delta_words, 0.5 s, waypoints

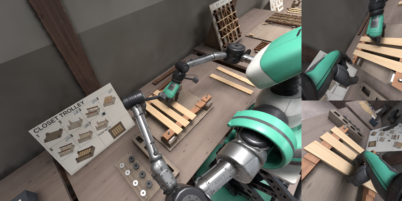R 67 661 578, 5 100 4, -72 7 -69, 22, tips 15 21 124, 14 72 125, 6 45 63, -10 43 56, -22 42 51. L -94 542 435, 0 100 1, 15 1 -99, 30, tips 15 -16 124, 15 -78 125, 6 -44 74, -10 -40 66, -21 -39 60. Base. Camera 758, -7 73 68, 99 10 0

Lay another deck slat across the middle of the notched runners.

R right 1 down 3 away 1 tipnear 2 tipleft 3 open 4t500496500i500504500m500500500r500500500l501499500 L right 0 close 1t500500500i500500500m500500500r500500500l500500500 B500500500
